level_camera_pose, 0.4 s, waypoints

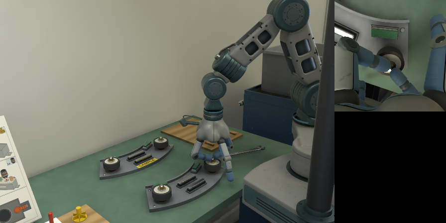R 127 543 1007, -1 100 1, 90 0 44, 6, tips 0 -13 128, 99 0 156, 0 12 128, -98 0 156. Camera 582, -1 34 94, 100 4 0
R532636502499600501590500544006t500500500i500500500m500500500r500500500

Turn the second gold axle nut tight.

R532636502500600500597500526000t500511489m500484483
